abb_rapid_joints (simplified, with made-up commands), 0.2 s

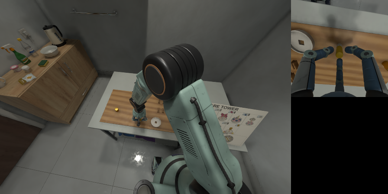R joints -43 41 116 -7 20 -18, 315 303 844, 0 0 -100, 39 92 0, 34, tips 0 -25 146, 22 12 146, -21 13 146. Torso joints 319. Base. Camera 39 220 1559, 55 8 -83, 14 -99 0
MoveAbsJ [-42.7,41.4,115.7,-7.4,20.1,-17.5], v10, fine, tool0;
g_MoveTo 34.1;
Set_thumb [0.0,-25.4,146.3];
Set_index [21.6,12.3,146.4];
Set_middle [-21.4,12.7,146.4];
Set_torso [319.1];
Set_base [0.0,0.0,0.0];

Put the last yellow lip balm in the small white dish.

MoveAbsJ [-42.7,41.6,115.7,-7.6,19.8,-17.4], v10, fine, tool0;
g_MoveTo 34.4;
Set_thumb [0.0,-25.6,146.2];
Set_index [21.8,12.6,146.3];
Set_middle [-21.6,13.0,146.3];
